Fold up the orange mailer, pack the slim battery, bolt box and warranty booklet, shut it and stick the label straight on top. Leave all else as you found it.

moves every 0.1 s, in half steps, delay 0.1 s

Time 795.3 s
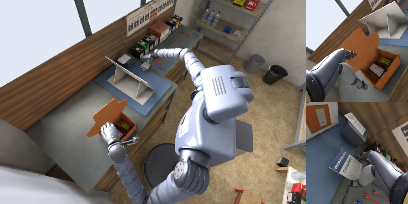C558 R512759520506599510417499556069t515504624i524587625m506588625r490543556l478542551e577669454 L465713326488597523544526414096t516512623i521394624m504394626r487393621l472395602e516719240

Re502500499 L500500500
hold
hold
hold
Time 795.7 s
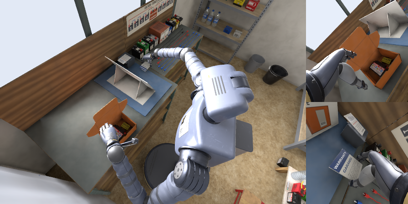C558 R512759520506599509417500556069t515504624i524587625m506588625r490543556l478542551e577669454 L465713326488597523544526414096t516512623i521394624m504394626r487393621l472395602e516719240

hold
L502502499
hold
hold
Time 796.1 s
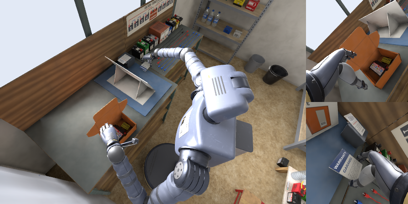C558 R512759520506599509417500556069t515504624i524587625m506588625r490543556l478542551e577669454 L465713326488597523544526414096t516512623i521394624m504394626r487393621l472395602e516719240

hold
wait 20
R504458478 L484498486
R511420457500498500500 L469498471
R518404447500498500500 L465498464
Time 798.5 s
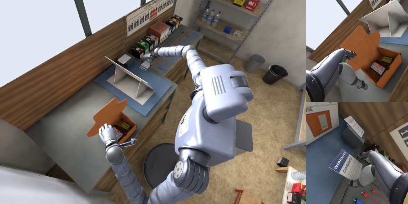C558 R513751516506599510417500555069t515504624i524587625m506588625r490543556l478542551e584660457 L462713323488597523544526414096t516512623i521394624m504394626r487393621l472395602e515718238

R517404441500498500500 L466500466e495492489
R513406442500498500500 L464500467
R507410442499496498500 L465500472
R502414439499494498500 L479500483
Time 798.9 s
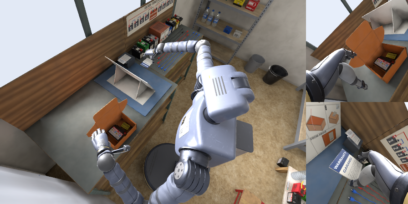C558 R516728502506599511415500553069t515504624i524587625m506588625r490543556l478542551e602652456 L454713315489597523544526414096t516512623i521394624m504394626r487393621l472395602e514716235

R498416432500494500500 L492500494
R494420425500494500500
R491424422499492498500
R486428421501492498500
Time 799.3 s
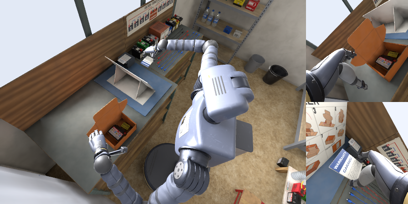C558 R515713488506599512413499550069t515504624i524587625m506588625r490543556l478542551e611651454 L453713315488597523544526414096t516512623i521394624m504394626r487393621l472395602e514715235

R482432420501492498500
R478440415501490498500
R477448409499490498500
R473460404500492500500
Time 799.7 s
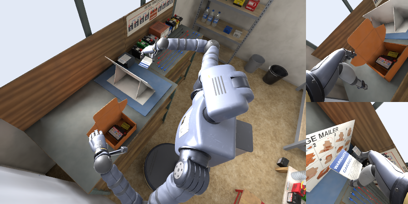C558 R511700469506599513410500544069t515504624i524587625m506588625r490543556l478542551e611650454 L453713315488597523544526414096t516512623i521394624m504394626r487393621l472395602e514715235

R471472402500494500500
R466486400499494498500
R464494400499494498500
R462498401500494500500e432488511 Le499500498
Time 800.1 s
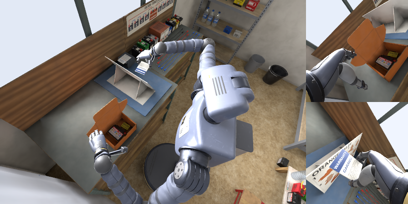C558 R503696444506599514408500539069t515504624i524587625m506588625r490543556l478542551e600649456 L453713315488597523544526414096t516512623i521394624m504394626r487393621l472395602e514715235

R462498401498494501500
R466500400
R469506398499496498500
R471512398500494500500
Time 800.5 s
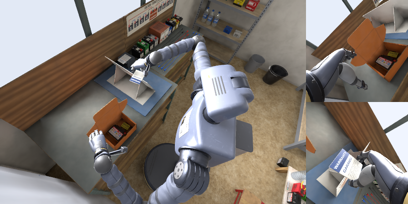C558 R496696425506599514407500536069t515504624i524587625m506588625r490543556l478542551e582647457 L453713315488597523544526414096t516512623i521394624m504394626r487393621l472395602e514715235

R475518397500494500500e403494488
R480524400e398494479
R482530399502496499500
R485532400
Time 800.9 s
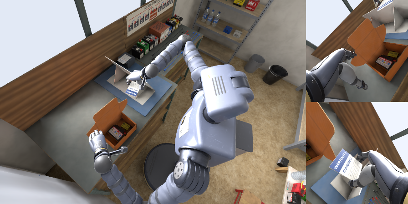C558 R491702403505599515406500533069t515504624i524587625m506588625r490543556l478542551e560646453 L453713315488597523544526414096t516512623i521394624m504394626r487393621l472395602e514716235

R486534400502496499500
R485536400
R481538403e398518431
R474542408
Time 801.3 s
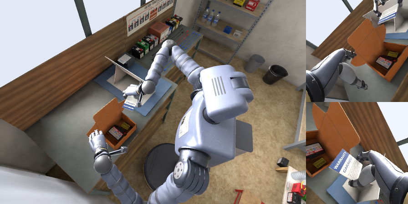C558 R488710381505598517405500532069t515504624i524587625m506588625r490543556l478542551e537651440 L453713315488597523544526414096t516512623i521394624m504394626r487393621l472395602e513716235

R464548415502500499500
R454554424501502498500
R445558430500504500500
R443560439498504501500e452536426
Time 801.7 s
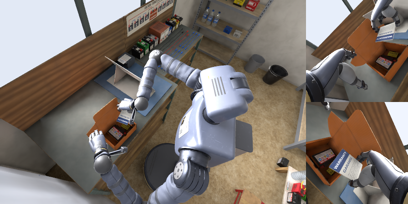C558 R478721363507598518406500533069t515504624i524587625m506588625r490543556l478542551e520659423 L453713315488597523544526414096t516512623i521394624m504394626r487393621l472395602e513716235

R446564447498504501500e462534432
R458568462501504502500
R475574478
R490576493
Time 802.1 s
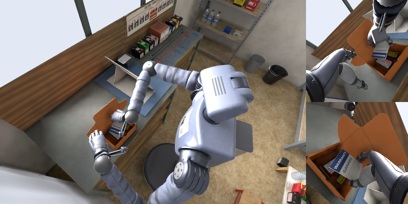C558 R468736354507598518407500536069t515504624i524587625m506588625r490543556l478542551e514668411 L453713315488597523544526414096t516512623i521394624m504394626r487393621l472395602e514715235

R498570501e502534485
R501542504
hold
R500500500
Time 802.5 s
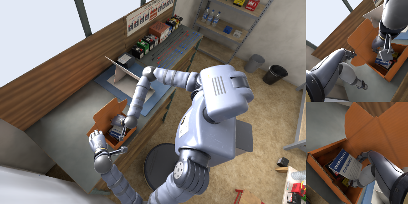C558 R468746354507598517407500536069t515504624i524587625m506588625r490543556l478542551e515672409 L453713315488597523544526414096t516512623i521394624m504394626r487393621l472395602e514715235

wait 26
Ri499492500m501493499
hold
hold
hold
hold
hold
hold
hold
hold
hold
hold
hold
hold
hold
hold
hold
hold
hold
hold
hold
Rt502517500m499493499
hold
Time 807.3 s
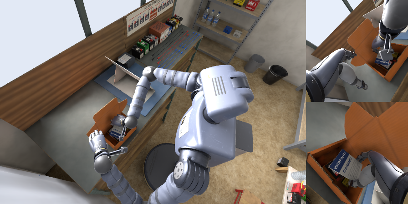C558 R468746354507598517407500536069t515504624i524587625m507588625r490543556l478542551e515672409 L453713315488597523544526414096t516512623i521394624m504394626r487393621l472395602e514715235

hold
hold
hold
Rt500516500
R500514500
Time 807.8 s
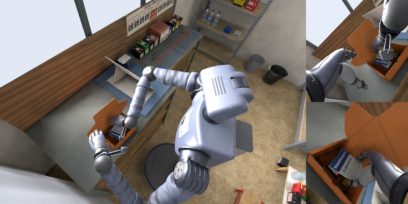C558 R468746354507598517407500536069t516504625i524588625m506588625r490543556l478542551e515672409 L453713315488597523544526414096t516512623i521394624m504394626r487393621l472395602e514715235

R502546499
R502566499
R502566499
R500554500e504526486
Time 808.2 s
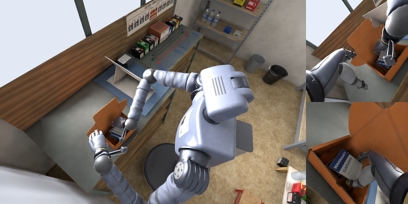C558 R468756354507598517407500536069t516504625i524587625m506588625r490543556l478542551e516680407 L453713315488597523544526414096t516512623i521394624m504394626r487393621l472395602e514715235

R501536502
R501518502
hold
Rt499517500i501493501
